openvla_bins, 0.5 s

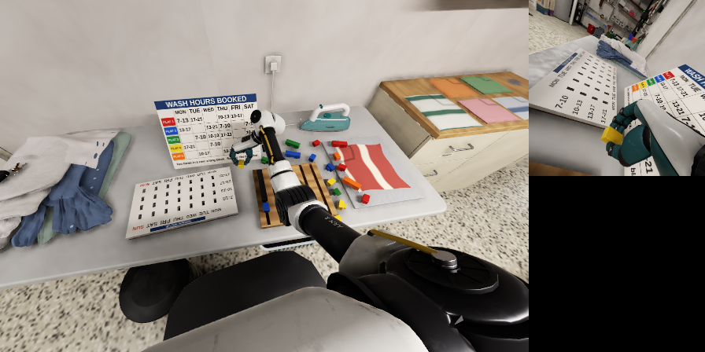R -102 -60 764, -15 64 75, -99 -11 -11, 19, tips 15 28 124, 24 63 125, 6 62 125, -10 43 56, -22 42 51. Base. Head -17 52. Camera 1419, 1 -58 -81

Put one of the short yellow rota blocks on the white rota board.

121 128 128 128 122 120 12 128 128 128 127 127 128 128 129 128 128 128 128 128 128 128 128 128 128 128 128
